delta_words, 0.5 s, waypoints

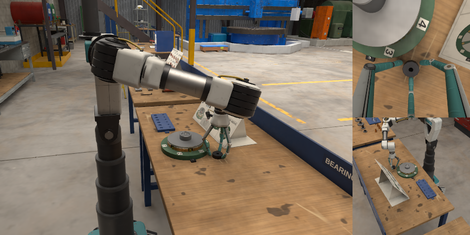R 200 597 1059, 0 100 0, 99 0 11, 57, tips 0 -35 199, 30 17 199, -30 17 200. Base. Camera 1434, 1 37 93, 100 -1 0

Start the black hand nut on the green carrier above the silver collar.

R right 0 tipaway 0 close 31t500515497i482489496m518490496 B500500500
